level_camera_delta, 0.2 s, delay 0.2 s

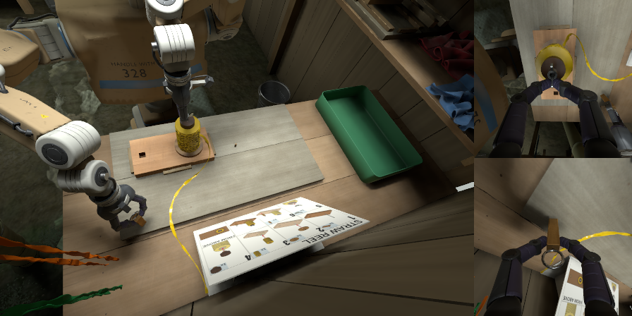R -187 666 137, 20 97 -13, 54 0 84, 13, tips 0 -15 146, 0 15 146. L -82 522 411, -1 100 4, 33 4 -94, 0, tips 0 6 145, 0 -8 146. Base. Camera 1558, 14 87 47, 99 -16 0

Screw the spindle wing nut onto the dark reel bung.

R500500500500500500487t500522489i500468482 L500506500t500485492i500523487 B500500500
